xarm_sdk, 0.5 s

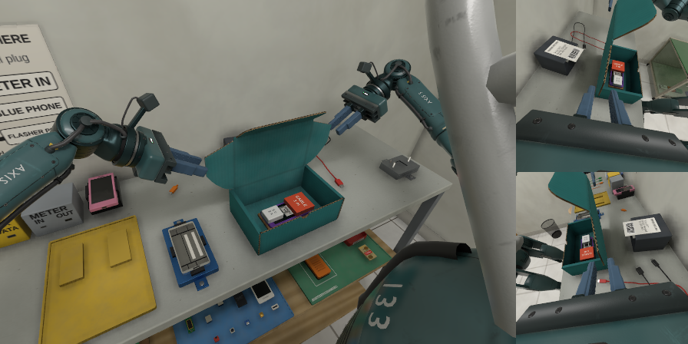R 561 -248 178, -10 83 -55, 99 12 0, 21. L 511 131 177, 11 -82 -57, -99 -12 -1, 26. Base. Camera 79 184 499, 72 -31 -62, -37 -93 4
right.set_servo_cartesian([560.7, -247.7, 177.9, -179.9, -56.5, 96.9])
right.set_gripper_position(163)
left.set_servo_cartesian([511.5, 130.8, 176.8, -178.8, -55.4, -83.8])
left.set_gripper_position(204)
base.move(0.0, 0.0, 0.0)

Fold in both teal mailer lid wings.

right.set_servo_cartesian([555.6, -201.2, 145.1, -180.5, -56.4, 97.1])
right.set_gripper_position(54)
left.set_servo_cartesian([520.5, 86.3, 147.4, -178.5, -55.8, -84.1])
left.set_gripper_position(55)
base.move(0.0, -0.1, 0.0)
